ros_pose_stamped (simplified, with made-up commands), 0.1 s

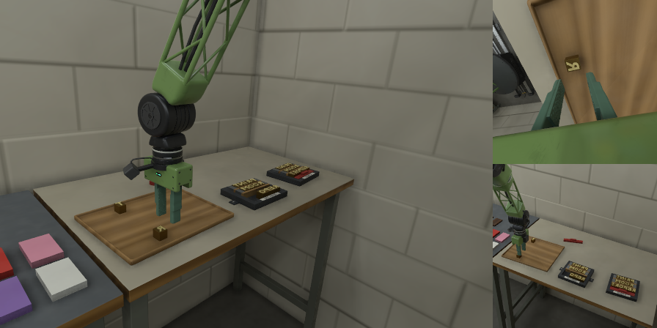R 909 166 49, 0 -1 -100, 100 8 0, 40. Base. Camera 370 531 395, 62 -72 -30, -74 -67 8
pose: {position: {x: 0.9089, y: 0.1662, z: 0.0490}, orientation: {x: 0.680, y: 0.734, z: -0.003, w: 0.002}}
gripper: {position: 0.0396}
base: {forward: 0.0000, left: 0.0000, turn_left: 0.000}

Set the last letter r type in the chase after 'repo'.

pose: {position: {x: 0.9093, y: 0.1876, z: 0.0480}, orientation: {x: 0.676, y: 0.737, z: 0.001, w: 0.001}}
base: {forward: 0.0001, left: 0.0001, turn_left: 0.000}
